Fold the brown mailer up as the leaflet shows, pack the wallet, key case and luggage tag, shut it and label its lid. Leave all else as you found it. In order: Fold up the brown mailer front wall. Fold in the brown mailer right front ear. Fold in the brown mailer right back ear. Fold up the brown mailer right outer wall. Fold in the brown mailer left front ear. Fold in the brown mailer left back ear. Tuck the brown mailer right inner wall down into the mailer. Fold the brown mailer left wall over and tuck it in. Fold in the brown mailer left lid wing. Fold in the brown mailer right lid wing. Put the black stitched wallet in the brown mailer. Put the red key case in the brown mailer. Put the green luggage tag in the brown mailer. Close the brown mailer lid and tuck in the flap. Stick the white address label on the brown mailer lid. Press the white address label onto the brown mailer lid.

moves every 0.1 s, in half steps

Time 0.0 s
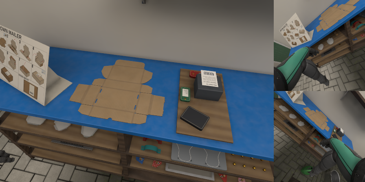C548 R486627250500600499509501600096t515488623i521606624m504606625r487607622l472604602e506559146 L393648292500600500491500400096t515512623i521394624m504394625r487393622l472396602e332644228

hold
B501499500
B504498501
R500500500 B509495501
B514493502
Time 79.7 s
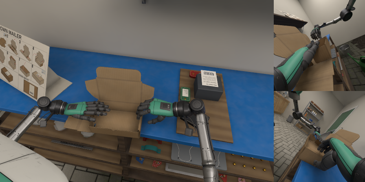C548 R508660354446583510418445515039t515520624i521574625m504574625r487575621l472577609e552646268 L448678360556582490417555494030t556396575i527356596m504347602r483355597l460377585e364660295

R504528498
R498528501
R498524501
R497522499
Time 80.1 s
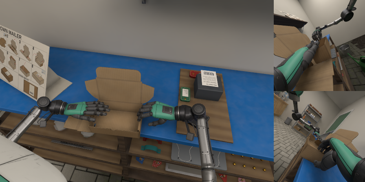C548 R509664354442581511420441514042t515520624i521577625m504577625r487575621l472577609e550648268 L448678360556582490417555494030t556396575i527356596m504347602r483355597l460377585e364660295

hold
R498518501i500495500m500496500
Rm500495500
Ri500494500
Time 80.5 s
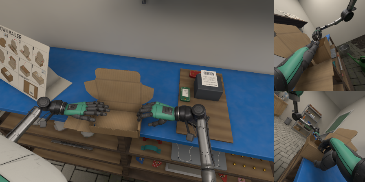C548 R508664354442581511421441514043t515520624i521578625m504578625r487575621l472577609e550648268 L448678360556582490417555494030t556396575i527356596m504347602r483355597l460377585e364660295

Ri500493500m501494500
Ri500492500m501493500
R498492501e511490500 L501486502
R500456500t500497500i500493499m500494500r500502500l500502500 L501462502
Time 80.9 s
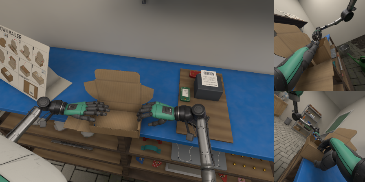C548 R508663354442581511420441514040t515520624i521576626m504575625r487575621l472577609e551648268 L448677360556582490417555494030t556396575i527356596m504347602r483355597l460377585e364660295

R489436505496500486500t500492500i500502499m500503500r500507500l501506500 L488446497503490497500
R470436511495498474500t500490500i500511500m500511500r500509500l501507500 L468444488507476492500e447494456
R451458513494498463500i500511500m500511500 L453450478513466490500e434498427
R443472515495496460500i500507500l500503500 L447450476515462489500
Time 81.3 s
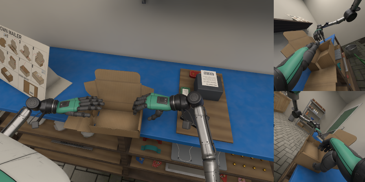C548 R504653356455589507412455515056t515511624i521581625m504582625r487584621l473584609e553641273 L444667359559580501421559485030t556396575i527356596m504347602r483355597l460377585e355659288

R440486514493496461500l499503500 L450452477514462487500
R440494512493496461500 L452454480512462488500
R441502509495498469500 L465466485509472491500
R442504507498500481500 L482482490
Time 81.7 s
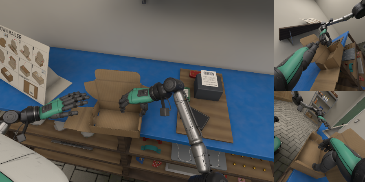C548 R493652358479598503403479514059t515509624i521584625m504584625r487584621l472587609e549636282 L434657356562575523430566472030t556396575i527356596m504347602r483355597l460377585e346658272

R458506504500500491500 L497496497502496499500
R479504503
hold
hold
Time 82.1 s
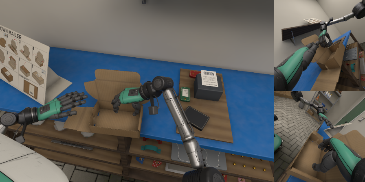C548 R487653359483599503402483514060t515509624i521584625m504584625r487584621l472587609e547636284 L434657355562574525431567472030t556396575i527356596m504347602r483355597l460377585e346658270

hold
Li500501501
Lt512509505i499506507m500503504r500501501
Lt523534521i497514514m500514512r501507507l501502502
Lt512564539i495529522m500531520r502515513l504505506
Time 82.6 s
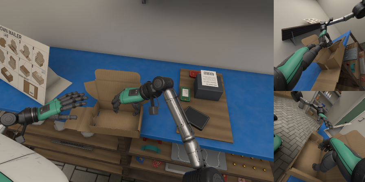C548 R487653359483598503402483514060t515509624i521584625m504584625r487584621l472587609e547636284 L434657355562574525431567472040t574416588i525367607m504356611r483360602l461378586e346658270

Lt476585544i496529520m499534518r504527518l508512513
Lt444580529m499524509r504524515l509514513
Lt451552510i499510505m500514504r502516508l507513511
Lt469527498m500510501r501512505
